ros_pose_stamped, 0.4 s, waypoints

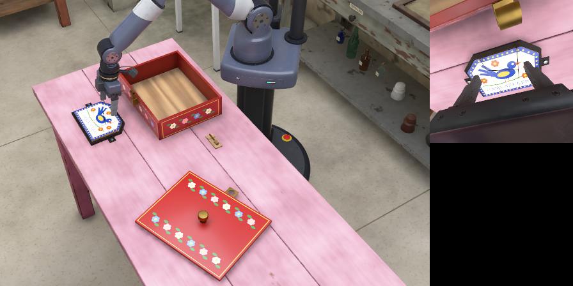R 375 -469 68, 10 -13 -99, 75 66 -1, 86. Base. Camera 1728 186 1363, -68 -14 -72, -19 98 -1
pose: {position: {x: 0.3749, y: -0.4693, z: 0.0677}, orientation: {x: 0.409, y: 0.908, z: -0.041, w: 0.073}}
gripper: {position: 0.0856}
base: {forward: 0.0000, left: 0.0000, turn_left: 0.000}

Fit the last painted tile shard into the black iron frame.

pose: {position: {x: 0.3578, y: -0.4446, z: 0.1421}, orientation: {x: 0.404, y: 0.890, z: -0.106, w: 0.181}}
base: {forward: 0.0001, left: -0.0001, turn_left: 0.000}
